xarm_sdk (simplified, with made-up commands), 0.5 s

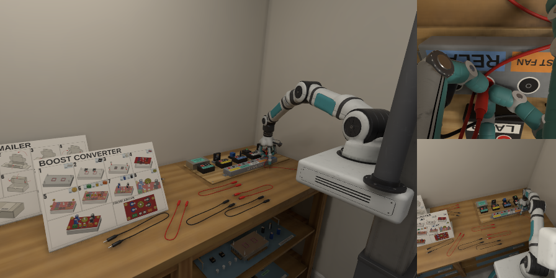R 691 -324 44, 1 -8 -100, 82 58 -3, 7, tips 0 -11 131, 90 -29 145, 6 8 130, -8 12 132, -89 -29 145. Base. Camera -198 864 570, 76 -59 -28, -60 -80 4
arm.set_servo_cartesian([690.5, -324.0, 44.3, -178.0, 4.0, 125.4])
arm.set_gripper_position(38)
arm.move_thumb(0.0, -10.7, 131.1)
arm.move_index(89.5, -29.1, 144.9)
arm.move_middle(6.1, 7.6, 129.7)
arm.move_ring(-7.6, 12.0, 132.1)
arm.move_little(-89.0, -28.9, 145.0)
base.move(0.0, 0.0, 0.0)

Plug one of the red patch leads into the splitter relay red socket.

arm.set_servo_cartesian([689.7, -323.2, 42.0, -178.0, 3.8, 125.4])
arm.set_gripper_position(101)
arm.move_thumb(0.0, -17.9, 132.8)
arm.move_index(110.7, -36.3, 130.4)
arm.move_middle(10.3, 14.1, 132.2)
arm.move_ring(-9.7, 13.4, 132.6)
arm.move_little(-108.8, -35.3, 132.6)
base.move(0.0, 0.2, 0.0)
